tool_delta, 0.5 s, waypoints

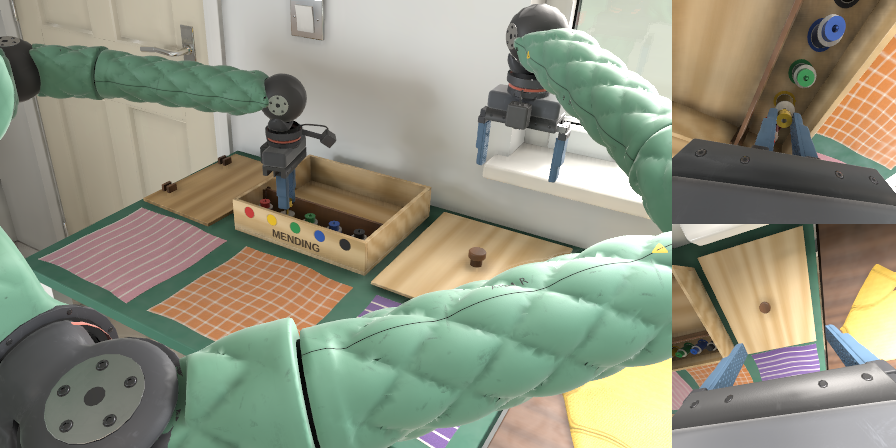R 296 438 964, 0 100 0, 84 0 -54, 110. L -96 595 1142, 0 100 0, -31 0 -95, 20. Base. Camera 671, 0 50 87, 100 0 0

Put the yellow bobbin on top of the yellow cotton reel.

R500500500 L500501517500500500494 B500500500
